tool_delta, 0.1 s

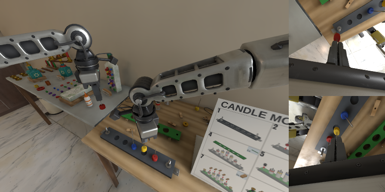R -2 346 215, 0 100 1, -30 0 95, 2. L -182 237 327, 0 100 1, 33 0 -94, 1. Base. Camera 1246, 0 58 82, 100 0 0

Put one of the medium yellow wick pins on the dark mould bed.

R500499508500500500498 L500500500500500500499 B500500500
